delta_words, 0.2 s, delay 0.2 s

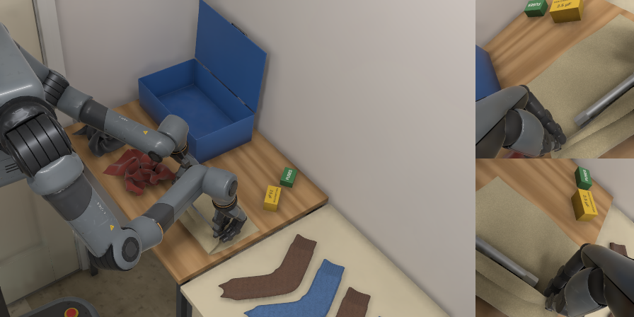R 44 1402 1122, -33 91 -24, 74 41 53, 0, tips 15 41 124, 24 51 125, 6 51 125, -13 48 121. L -74 1403 1282, -34 91 -26, -73 -42 -53, 0, tips 12 -44 123, 23 -44 123, 6 -55 127, -13 -47 121. Base. Camera 2242, 5 70 71, 100 -7 0

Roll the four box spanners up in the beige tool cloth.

R right 7 down 3 away 5t505531485i499480490m500490494r500500500 L right 7 down 2 away 5t509471486i499513494m500515492r499500500 B500500500
